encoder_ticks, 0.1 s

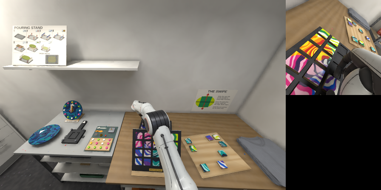R joints -19 54 66 -57 97 101, 697 113 24, -1 7 -100, -21 -98 -6, 25, tips 24 35 155, 24 98 157, 9 64 89, -15 60 80, -31 59 73. Torso joints 500. Base. Camera 33 160 792, 87 2 -50, 3 -100 0
1826,2665,2797,1398,3155,3195,25,24,35,155,24,98,157,9,64,89,-15,60,80,-31,59,73,500,0,0,2048

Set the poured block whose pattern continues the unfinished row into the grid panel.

1826,2664,2797,1398,3155,3195,28,24,33,155,23,100,157,9,63,96,-14,58,83,-30,57,76,500,0,0,2048
